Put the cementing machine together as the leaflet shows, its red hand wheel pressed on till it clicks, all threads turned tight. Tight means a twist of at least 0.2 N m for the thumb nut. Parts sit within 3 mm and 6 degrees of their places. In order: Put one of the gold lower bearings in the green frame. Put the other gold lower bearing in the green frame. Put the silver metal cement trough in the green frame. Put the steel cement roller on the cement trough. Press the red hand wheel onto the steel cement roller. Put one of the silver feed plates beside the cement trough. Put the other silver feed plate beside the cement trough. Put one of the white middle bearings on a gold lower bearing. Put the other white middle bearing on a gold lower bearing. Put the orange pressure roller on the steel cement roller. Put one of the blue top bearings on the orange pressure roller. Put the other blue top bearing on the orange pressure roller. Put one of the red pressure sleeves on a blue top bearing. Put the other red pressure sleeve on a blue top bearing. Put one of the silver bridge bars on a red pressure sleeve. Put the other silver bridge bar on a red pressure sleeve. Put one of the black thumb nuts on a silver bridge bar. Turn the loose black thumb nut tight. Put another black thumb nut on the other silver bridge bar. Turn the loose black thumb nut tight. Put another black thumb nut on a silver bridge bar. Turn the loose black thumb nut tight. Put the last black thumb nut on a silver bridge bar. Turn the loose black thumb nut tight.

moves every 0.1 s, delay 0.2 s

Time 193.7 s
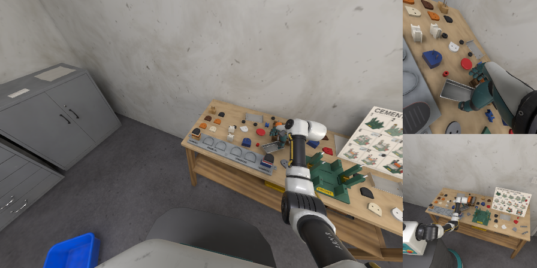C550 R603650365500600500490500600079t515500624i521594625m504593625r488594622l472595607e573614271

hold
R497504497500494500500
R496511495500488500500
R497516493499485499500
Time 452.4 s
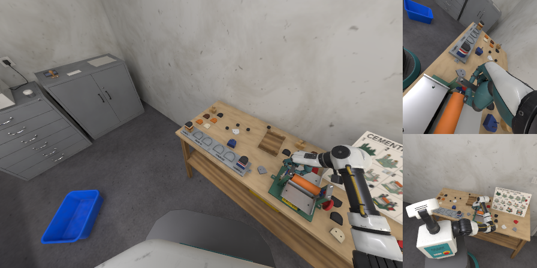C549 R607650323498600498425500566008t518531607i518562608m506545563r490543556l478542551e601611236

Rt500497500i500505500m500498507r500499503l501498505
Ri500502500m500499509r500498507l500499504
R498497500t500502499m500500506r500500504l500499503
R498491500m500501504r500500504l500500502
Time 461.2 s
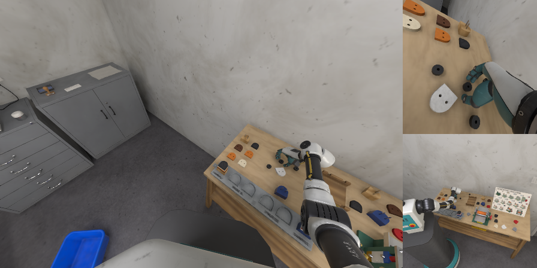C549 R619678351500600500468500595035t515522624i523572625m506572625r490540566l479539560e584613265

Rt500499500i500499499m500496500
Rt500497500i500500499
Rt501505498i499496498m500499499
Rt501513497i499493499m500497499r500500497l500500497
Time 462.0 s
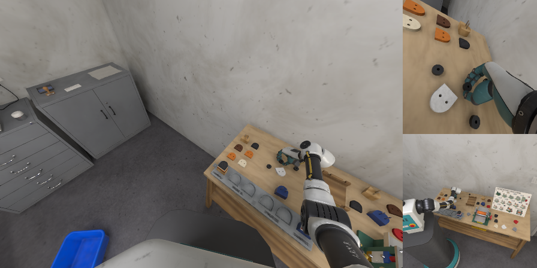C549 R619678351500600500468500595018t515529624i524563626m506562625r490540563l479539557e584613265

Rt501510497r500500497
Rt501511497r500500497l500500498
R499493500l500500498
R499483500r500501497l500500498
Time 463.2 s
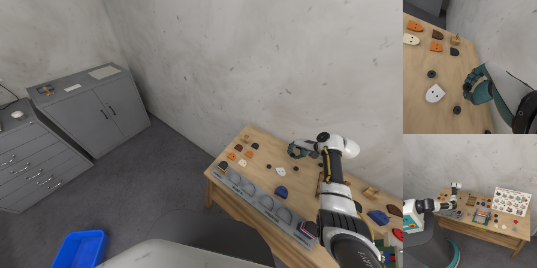C549 R626651347500600500468500595017t515529624i524562626m506561625r490542556l478542551e596609257

R520456485
R511474491
hold
R498498500
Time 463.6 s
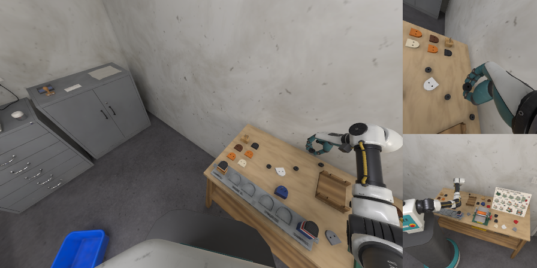C549 R635632341500600500468500595017t515529624i523562626m506561625r490543556l478542551e604601253

hold
B500500499
B499500492
B497501480
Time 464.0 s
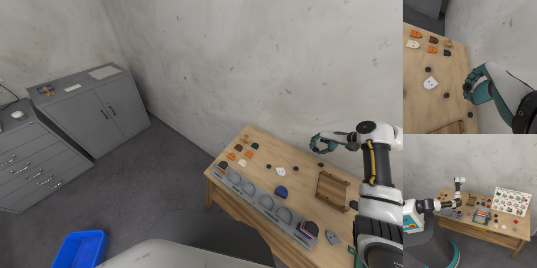C549 R635632341500600500468500595017t515529624i523562626m506561625r490543556l478542551e604601253

B494503465
B492504452
B491504441
B490504432
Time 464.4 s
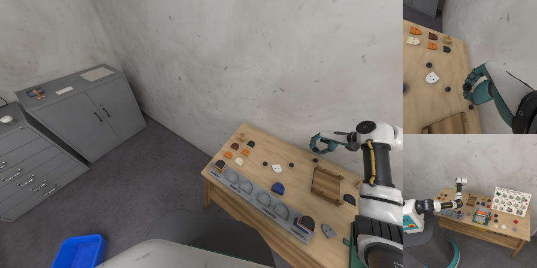C549 R635632340500600500468500595017t515529624i523562626m506561625r490543556l478542551e604601249

B488505427
B488505425
B489505427
B489505429
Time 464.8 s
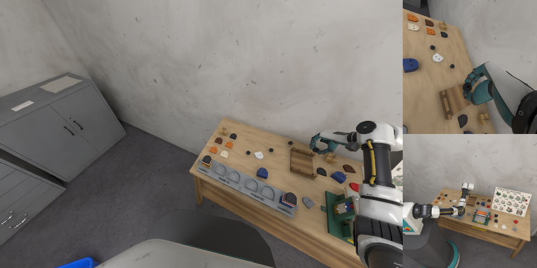C549 R635632340500600500468500595017t515529624i523562626m506561625r490543556l478542551e604601249

B490504437
B492503449
B494502462
B496502475
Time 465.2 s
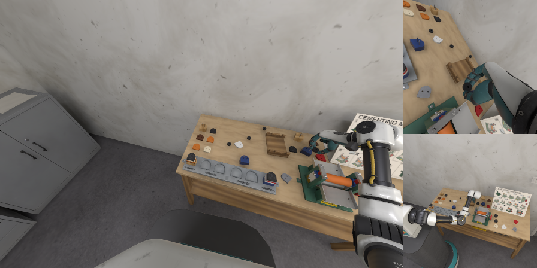C549 R635632341500600500468500595017t515529624i523562626m506561625r490543556l478542551e605601251

hold
hold
hold
hold
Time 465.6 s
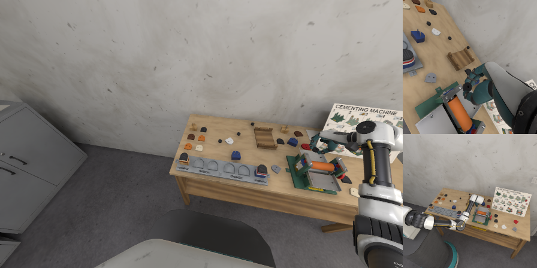C549 R635632341500600500468500595017t515529624i523562626m506561625r490543556l478542551e605601253

Ri499490496
hold
hold
hold
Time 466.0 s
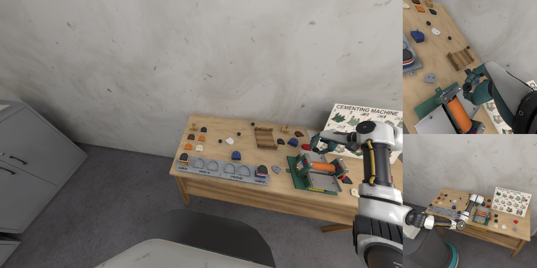C549 R635632341500600500468500595017t515529624i524562625m506561625r490543556l478542551e604601253

R498499500
R497505502
R496512504500499500500
R496515504
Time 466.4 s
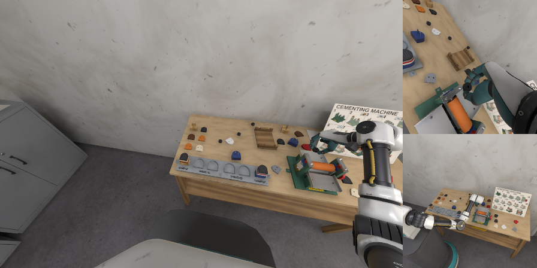C549 R635632341500600500468500595017t515529624i524562625m506561625r490543556l478542551e604602253

R497513501
R498507500
hold
R499499499
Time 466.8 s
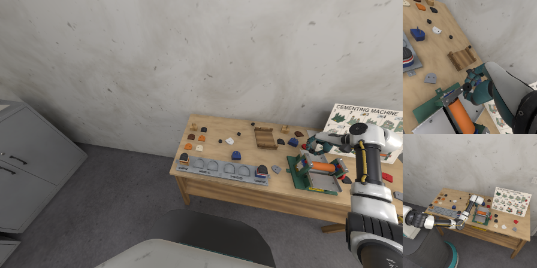C549 R634638342500600500467500594017t515529624i524562625m506561625r490543556l478542551e602603254

hold
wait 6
R499497498
hold
hold
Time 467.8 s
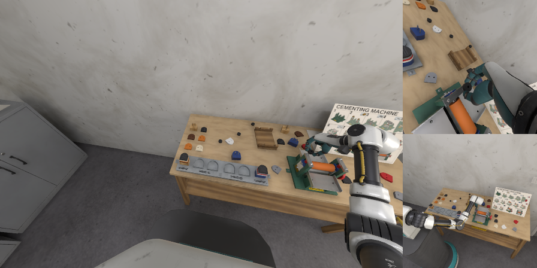C549 R634638342500600500467500594017t515529624i524562625m506561625r490543556l478542551e602603254

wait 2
R499500500
R500502501500500501500
R500503501
R500503500501500501500t503513497
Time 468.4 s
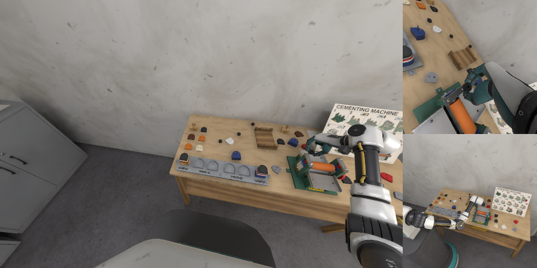C549 R635639342500600500467500594017t515529624i524562625m506561625r490543556l478542551e602603255

R499503499
R499503499
R499503499
R499503499
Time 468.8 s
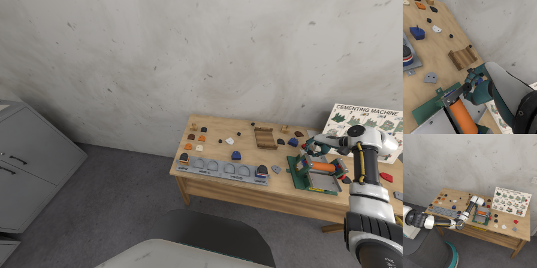C549 R635641342498600500467499594017t515529624i524562625m506560625r490543556l478542551e602603255

R499503499
R498503499
R498502499
hold
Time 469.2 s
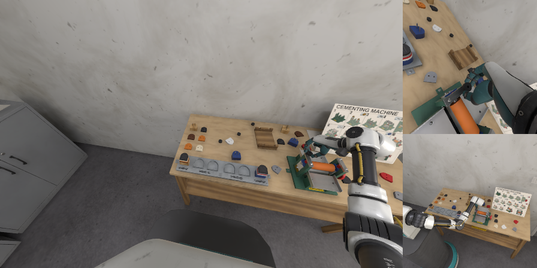C549 R635642342498600501467499594017t515529624i524562625m506560625r490543556l478542551e601604255

R499498499
hold
hold
hold
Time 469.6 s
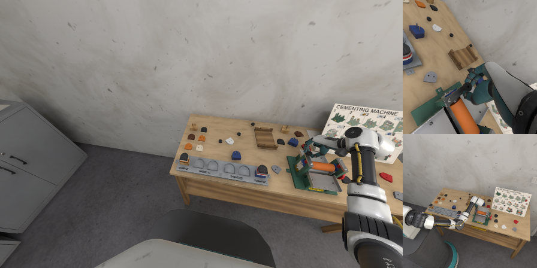C549 R635642343499600501467499594017t515529624i524562625m506560625r490543556l478542551e601604255

hold
hold
R499499498500514500500
R499499498500529500500
R499499498500541500500
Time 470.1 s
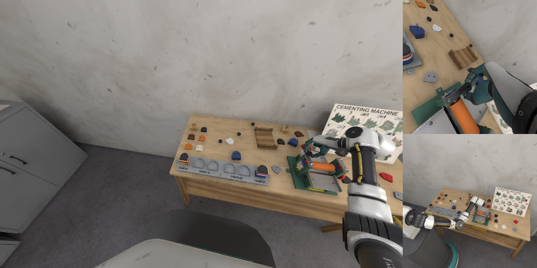C549 R635642342498600500472499596017t515529624i524562625m506560625r490543556l478542551e601604254

R498499498500547500500
R498499498500552500500
R498499498501556500500
R498499498501560499500
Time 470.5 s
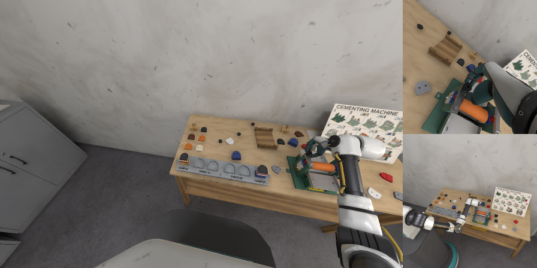C549 R635642342498600501530500595017t515529624i524562625m506561625r490543556l478542551e595613249

R498499498500563499500
R497499499500557499500
R498499499500536499500
hold
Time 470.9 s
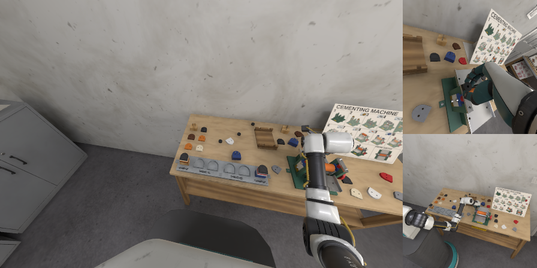C549 R635642342500600503588499547017t515529624i524562625m506561625r490543556l478542551e581619259

R499498499
hold
Rt502511497i498491497m500497499
Rt501504499i499496499m500499500
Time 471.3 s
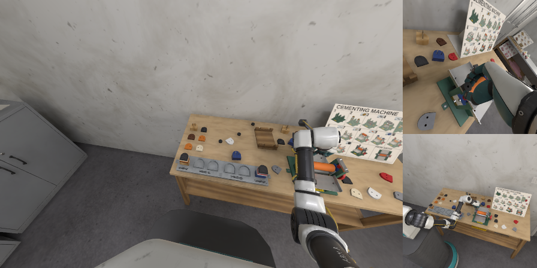C549 R635642342500600503594499535017t515529624i524562625m506561625r490543556l478542551e578618262

Rt500499500i500501500m500501500
Rt500497500i500503500m500503500
Rt500496500i500505500m500505500
Rt500492500i500509500m500511500r500498504l500499503
Rt500494500m500509500r500499503
Rt500497500r500498507l501498506
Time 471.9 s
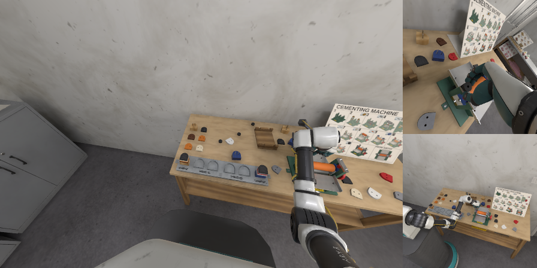C549 R635642342501600502594499535028t515524624i524567625m506566625r490543556l478542551e578618262

Rr500500504l500499504
Ri499500500r500500504l500500503
R498498499r500500502l500500502
R492498498499500500500r500500502
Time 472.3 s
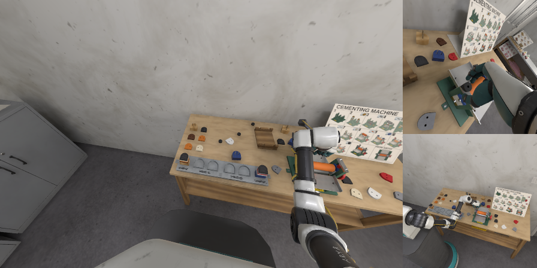C549 R635642342501600502594499535037t515521624i524572625m506572625r490542563l478540557e578618262

R485497496498500500500
R487497490r500500502l500500501
R494498483r500499501
R498499480m500497500r500499501
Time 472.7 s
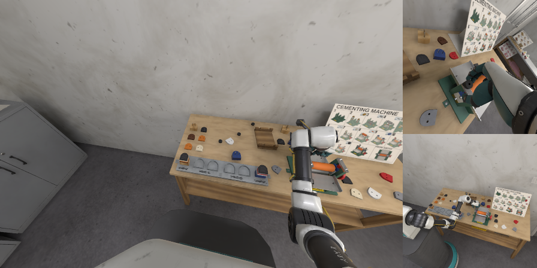C549 R632642340501600501594499535040t515521624i524576626m506575626r490541565l478540558e576620261

R496499481i499492499r500499501l501499501
R490498488i499488499
R485498497i499487499
R481499508i499488499
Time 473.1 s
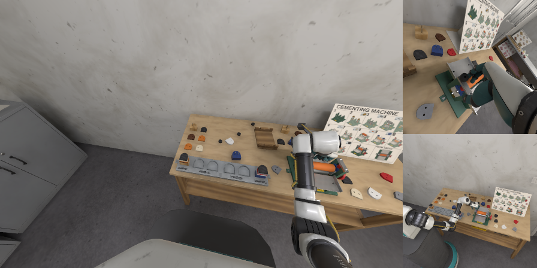C549 R631642334501600501594499535039t515521624i524578626m506572625r490540566l479539559e577622255

R481499517i500490499
R485499524500499501500i501495499
R493499525i501502500
R500499525i501506501m501504501
